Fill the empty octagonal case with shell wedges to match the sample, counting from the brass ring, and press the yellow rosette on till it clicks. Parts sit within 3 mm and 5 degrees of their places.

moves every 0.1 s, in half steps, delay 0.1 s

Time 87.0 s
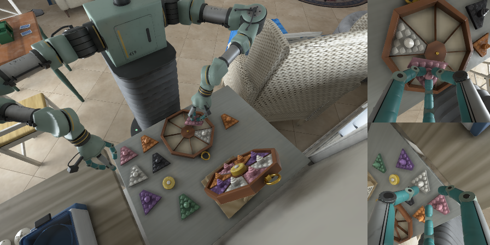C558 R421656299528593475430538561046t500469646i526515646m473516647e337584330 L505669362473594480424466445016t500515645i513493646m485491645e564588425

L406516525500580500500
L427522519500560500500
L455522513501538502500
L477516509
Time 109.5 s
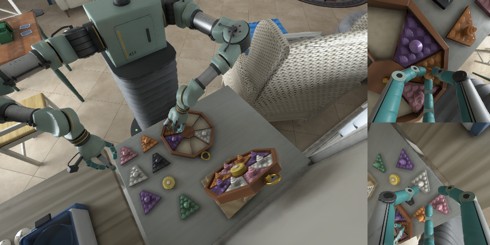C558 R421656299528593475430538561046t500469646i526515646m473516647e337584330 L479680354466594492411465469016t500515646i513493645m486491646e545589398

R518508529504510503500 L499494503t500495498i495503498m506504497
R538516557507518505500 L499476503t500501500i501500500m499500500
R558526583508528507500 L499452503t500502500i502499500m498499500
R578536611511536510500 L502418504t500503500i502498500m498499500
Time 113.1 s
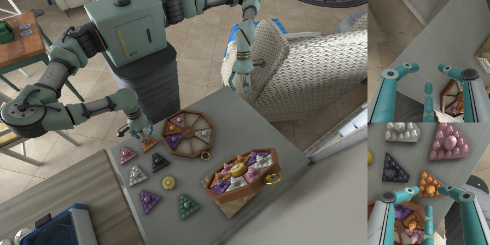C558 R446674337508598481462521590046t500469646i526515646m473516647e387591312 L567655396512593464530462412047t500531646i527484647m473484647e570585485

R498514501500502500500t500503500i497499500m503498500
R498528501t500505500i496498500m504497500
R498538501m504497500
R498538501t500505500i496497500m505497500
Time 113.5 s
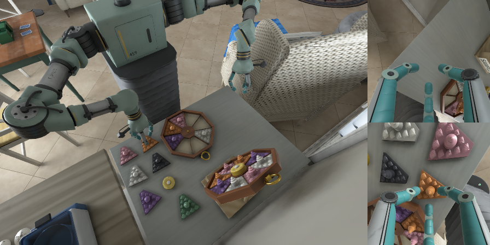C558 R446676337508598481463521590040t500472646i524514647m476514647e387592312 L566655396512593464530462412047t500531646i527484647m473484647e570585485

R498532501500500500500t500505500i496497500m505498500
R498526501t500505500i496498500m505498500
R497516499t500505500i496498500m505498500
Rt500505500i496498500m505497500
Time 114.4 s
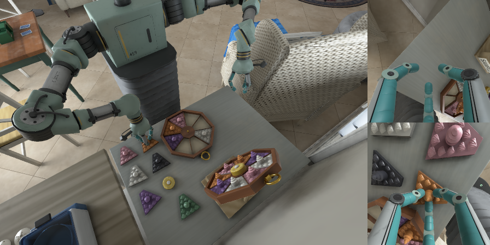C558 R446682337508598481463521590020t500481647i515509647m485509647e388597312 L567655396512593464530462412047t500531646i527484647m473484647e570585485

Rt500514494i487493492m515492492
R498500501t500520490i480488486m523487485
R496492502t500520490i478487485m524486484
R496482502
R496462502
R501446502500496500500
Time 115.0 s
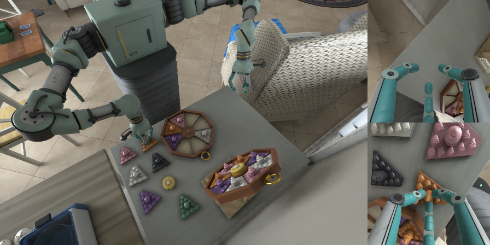C558 R446682337508598481463521590016t500484646i513508646m486508646e388597312 L567655396512593464530462412047t500531646i527484647m473484647e570585485

R510436506500486500500
R522436514500472500500e515444499
R541448525500450500500
R558464534500430500500 L498498501
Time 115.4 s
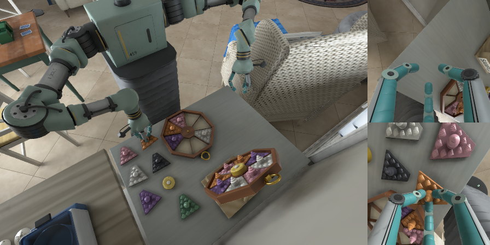C558 R448673338509598481457521588016t500484646i513508646m486508646e388591312 L566655396512593464530462412047t500531646i527484647m473484647e570585485

R574480542500412500500
R582490547500402500500
R589494551500396500500
R589496551500394500500e580478510
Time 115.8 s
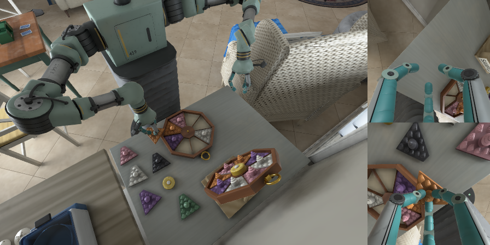C558 R458669344515598487424520562016t500484646i513508646m486508646e397585313 L567655396512593464530462412047t500531646i527484647m473484647e571584485

R589496553501392497500e583478516
R589498551501392497500
R590498550501392497500
R590498550501392497500
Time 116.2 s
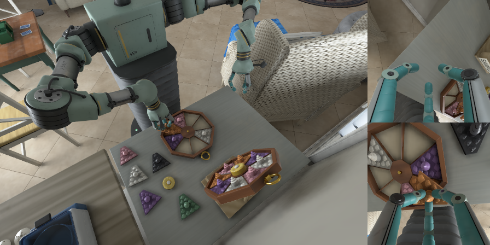C558 R473669352520598498403520510016t500484646i513508646m486508646e410582315 L567655396512593464530462412047t500531646i527484647m473484647e571585485

R591496552501392497500
R591496552501392497500
R588500549499396498500
R582506545499402498500
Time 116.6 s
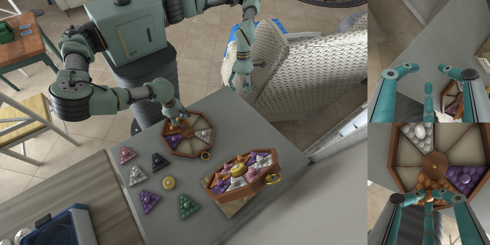C558 R488669361518598510414520454016t500484646i513508646m486508646e425580320 L567655396512593464530462412047t500531646i527484647m473484647e571585485

R567514539501420497500
R550520529502440499500
R529520519502462499500
R511516510
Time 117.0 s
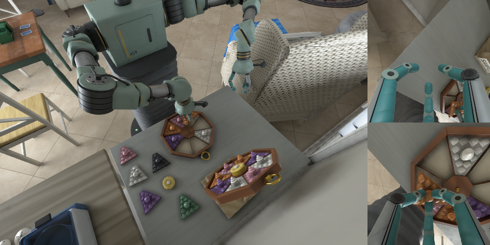C558 R500671367512598517444521420016t500484646i513508646m486508646e438582326 L567656396512593464530462412047t500531646i527484647m473484647e571585485

R503510505499492498500
hold
R498500501
hold
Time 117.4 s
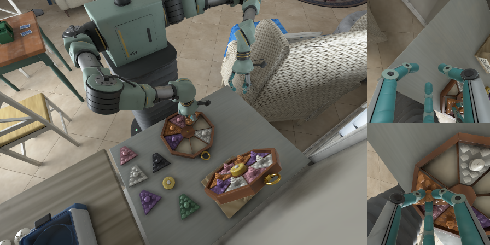C558 R502673368511598518452521415016t500484646i513508646m486508646e440584327 L566655396512593464530462412047t500531646i527484647m473484647e571585485

hold
hold
hold
R496496500
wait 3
R497504499506500499500
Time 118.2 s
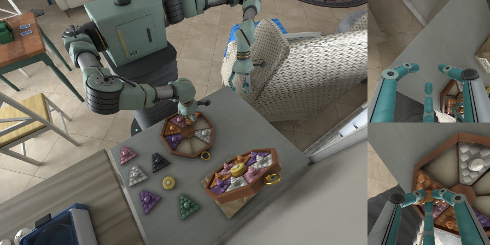C558 R502673368511598518452521415016t500484646i513508646m486508646e440584327 L567655396512593464530462412047t500531646i527484647m473484647e571585485

R499510498512500497500
R498514501m523485484
R499514503508500498500
R498512505
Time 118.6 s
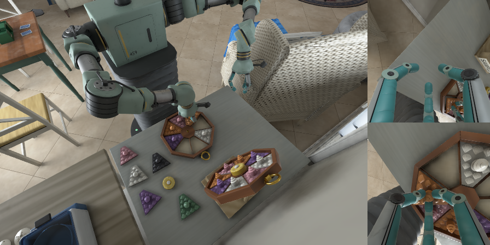C558 R502675368512597523452525416016t500484646i513508646m486508646e439587326 L567655396512593464530462412047t500531646i527484647m473484647e571585485

R499512507
R498512505
R497514504
R496514502
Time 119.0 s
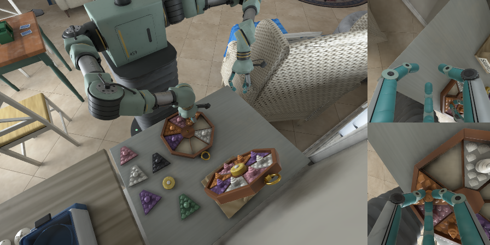C558 R502677369511596524452526416016t500484646i513508646m486508646e439589326 L567655396512593464530462412047t500531646i527484647m473484647e571585485

R496514502
R498512501
hold
hold
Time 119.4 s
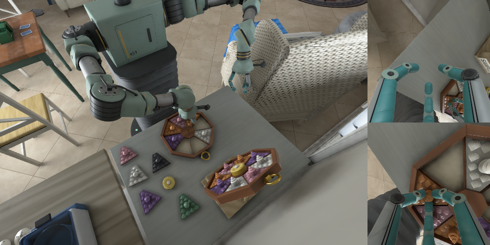C558 R502680369511596524452526416016t500484646i513508646m486508646e439591326 L567655396512593464530462412047t500531646i527484647m473484647e571585485

R496500500
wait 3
R497498499t499514493i484491490m518489489
R498494501t500505498i494497497m506496497
R498488501t500499500i501500500m499500500
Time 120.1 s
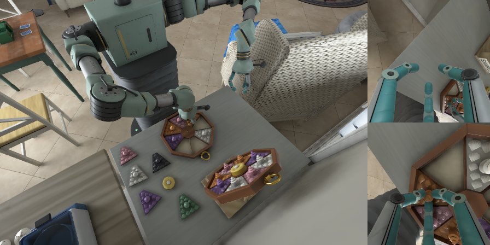C558 R502680369512596524452526416016t500483646i513508646m486508646e439591326 L567655396512593464530462412047t500531646i527484647m473484647e571585485

R498478501t500498500i502501500m498501500
R496464502t500497500i503502500m498502500
R493452499500502500500t500496500i503502500m497502500
R478448491500512500500t500489500i510506500m490506500
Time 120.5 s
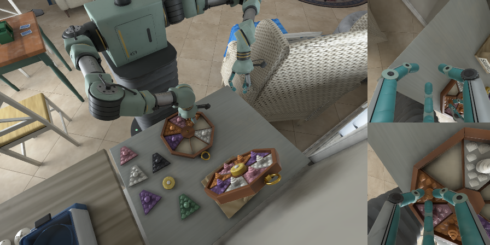C558 R502677369512596524452526416022t500480647i516509646m484509646e439589326 L567655396512593464530462412047t500531646i527484647m473484647e571585485

R456452477500524500500t500489500i510506501m490506500
R422466458500544500500
R392478441499562498500
R365490427499578498500i502501500
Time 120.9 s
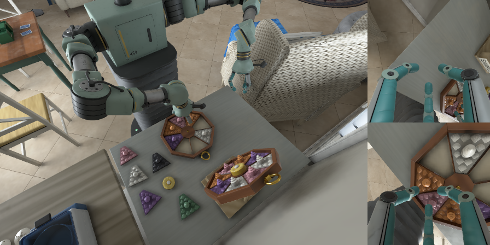C558 R495670365515596522440526425044t500469647i525515647m474515646e432584322 L567655396512593464530462412047t500531646i527484647m473484647e571585485

R351494421499588498500e334486455
R345496417500592500500e321492464
R342496416500594500500e314502478
R342496416500596500500e310512493
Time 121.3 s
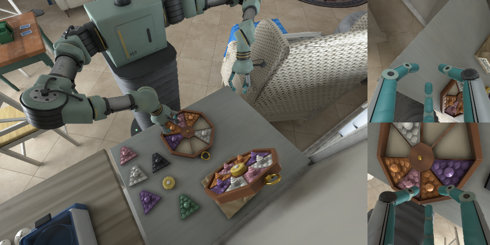C558 R472670351524596512412527460046t500469647i527515647m473515646e407581314 L566655396512593464530462412047t500531646i527484647m473484647e570585485

R342498416500596500500e307518508
R344498415500596500500e310520525
R344500415500594500500e315520540
R350502419498592501500
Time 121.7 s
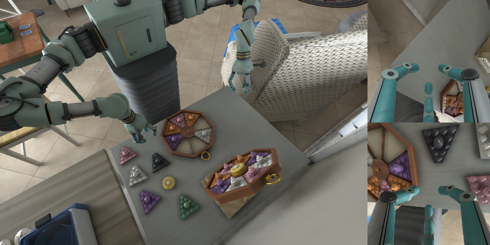C558 R448669337527596498404527510046t500469647i527515647m473515646e376583314 L566655396512593464530462412047t500531646i527484647m473484647e570585485

R360506425498584501500e346536558
R384514438498570501500e379538553
R413520453498552501500
R446518470498532501500
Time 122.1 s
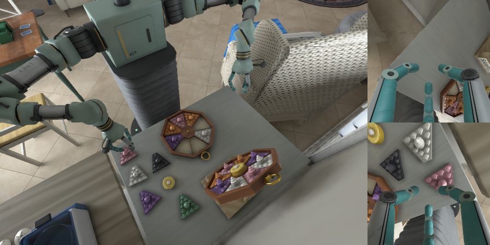C558 R427671324524596486418527550046t500469647i527515647m473515646e349588323 L566655396512593464530462412047t500531646i527484647m473484647e570585485

R473514484498518501500
hold
hold
hold
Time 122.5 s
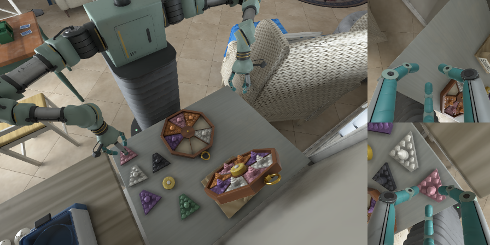C558 R422673321522596483424527559046t500469647i527515647m473515646e343591326 L566655396512593464530462412047t500531646i527484647m473484647e571585485

hold
hold
R499498503
hold
R500498504
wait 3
R500514500t500505500i496498500m503498500
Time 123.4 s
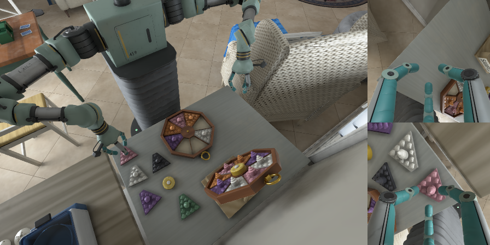C558 R422673322522596483424527559046t500469647i527515647m473515646e344591326 L566655396512593464530462412047t500531646i527484647m473484647e571585485

R500528500m504498500
R500538500t500506500i496498500
R499538503t500506500i496498500m504498500
R499532503t500506500i496498500m504498500
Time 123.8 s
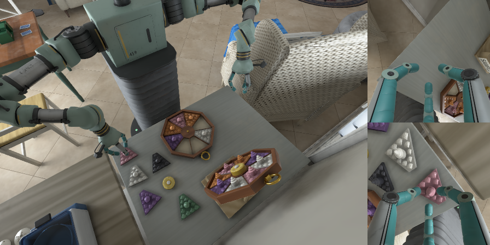C558 R422677321522596483424527559038t500474647i523514647m476514646e345593325 L566655396512593464530462412047t500531646i527484647m473484647e571585485

R499526503t500506500i496497500m504498500
Rt500506500i496497500m504498500
Rt500505500i496497500m504498500
R498502501t500506500i496498500m504498500
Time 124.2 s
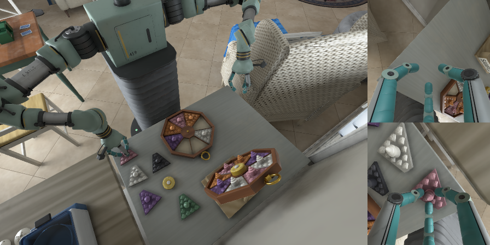C558 R422682321522596483424527559026t500481647i519511646m481511646e346595324 L566655396512593464530462412047t500531646i527484647m473484647e571585485

Rt500500499i496498500m504498500
Ri496498500m504498500
Rt500499499i500501500m504498500
Rt500501500i499500500m501500500
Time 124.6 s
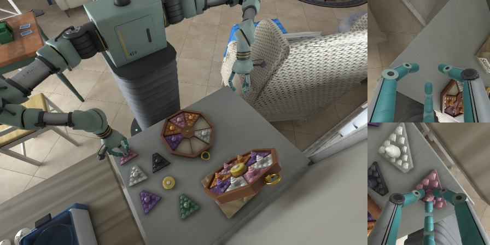C558 R422682321522596483424528559020t500482647i516508647m485509646e346595324 L566655396512593464530462412047t500531646i527484647m473484647e571585485

Rt500509497i490496496m508496496
R498500501t500516492i481491489m516491490
R498492501t500520489i476487484m522487485
R498482501
R499462503t500518491
R504444503
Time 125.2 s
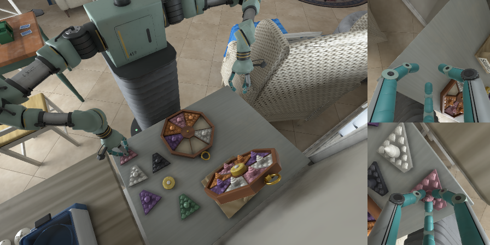C558 R422682321522596483424527559016t500484646i514508646m486508645e346595325 L566655396512593464530462412047t500531646i527484647m473484647e571585485

R520434506
R543436506e541464478
R579448511
R610464516
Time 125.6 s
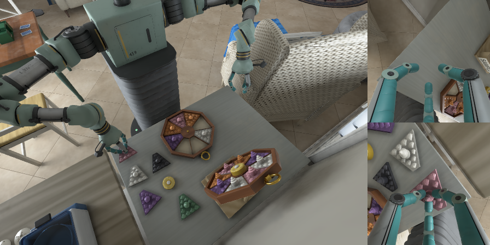C558 R424673322522596483424528559016t500484646i514508646m486508645e346591324 L566655396512593464530462412047t500531646i527484647m473484647e571585485

R637480521
R653490524500502500500e674492446
R663496526e689496458
R666496527
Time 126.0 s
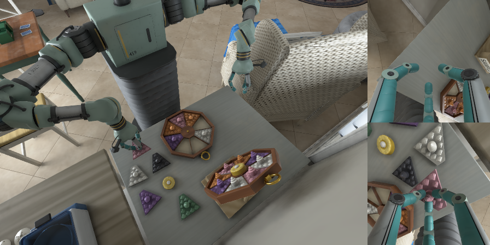C558 R444669324521596483424527559015t500484646i514508646m486508645e368588316 L566655396512593464530462412047t500531646i527484647m473484647e571585484

R666496527
R664496528499502498500
R666496527i478486486m522488486
R663498526501502497500
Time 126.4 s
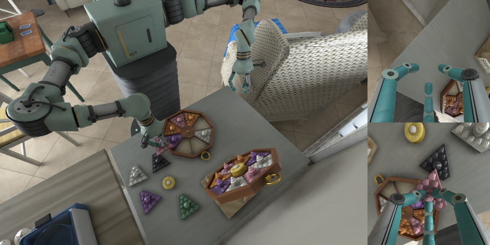C558 R471669328521596483424527560015t500484646i514508646m486508645e397588313 L567655396512593464530462412047t500531646i527484647m473484647e570585485

R658502524502502499500
R646506523
R620514520499502498500e615520540
R589520515
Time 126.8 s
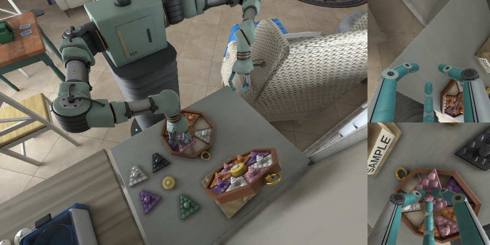C558 R496669332521596483425526561015t500484646i514507646m487508645e421591317 L567655396512593464530462412047t500531646i527484647m473484647e570585485

R554520510
R525516506
R507508501
R500502500
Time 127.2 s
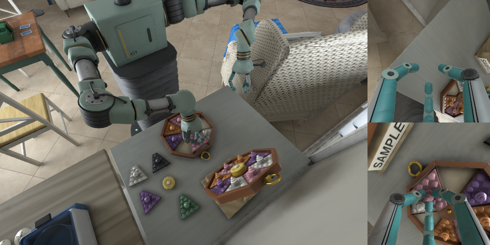C558 R508673334521596483426527561015t500484646i514507646m487508645e432594322 L567655396512593464530462412047t500531646i527484647m473484647e571584485

hold
hold
hold
hold
hold
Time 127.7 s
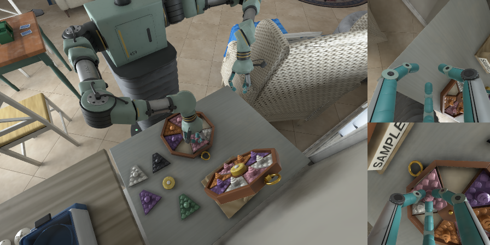C558 R509673334521596482426528561015t500484646i514507646m487508645e433594322 L567655396512593464530462412047t500531646i527484647m473484647e571585485

R496496500
hold
hold
R496498500
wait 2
R498504501497504499500
R498508501
R498514501497504499500
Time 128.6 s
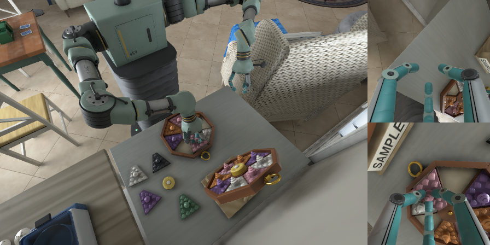C558 R508674334521596482426528561015t500484646i514507646m487508645e432594322 L567655396512593464530462412047t500531646i527484647m473484647e571585485

R499514498
R498512496
R500512496
R499512498
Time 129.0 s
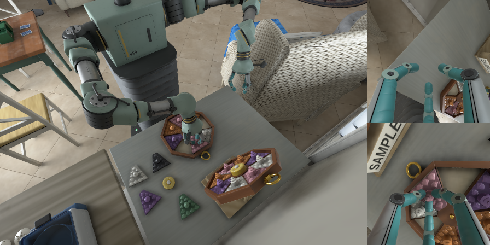C558 R509676333521596481427529562015t500484646i514507646m487508645e433596322 L567655396512593464530462412047t500531646i527484647m473484647e571585485

R500514500
R498514501
R498514501
R496510502
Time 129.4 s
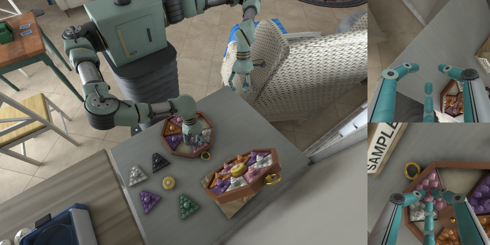C558 R509679333521596481427529562015t500484646i514507646m487508645e434598323 L567655396512593464530462412047t500531646i527484647m473484647e571585485

R496506502
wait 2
Rt500513493i482489489m516491490
R498496501t500505498i494496497m506497497
R497488499t500499500i501500500m499500500
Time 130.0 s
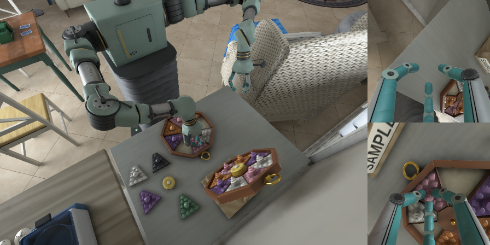C558 R509680333521596481427529562016t500484646i514507646m487508645e434599323 L567655396512593464530462412047t500531646i527484647m473484647e571584485

R497478499t500498500i502501500m498501500
R497464499t500497500i502502500m497502500
R494452496499502498500t500496500i503502500m497502500
R481450484499504498500t500488500i510506500m490506500
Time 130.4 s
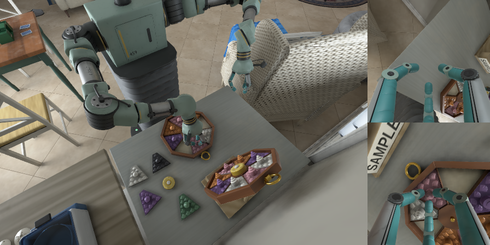C558 R509677333521596481427529562021t500481646i517509646m484509646e433597322 L567655396512593464530462412047t500531646i527484647m473484647e571585485

R466452465499508498500t500489500i510506500m490506501
R438466435499514498500
R416478407499520498500
R394490385499526498500t500499500m498501500
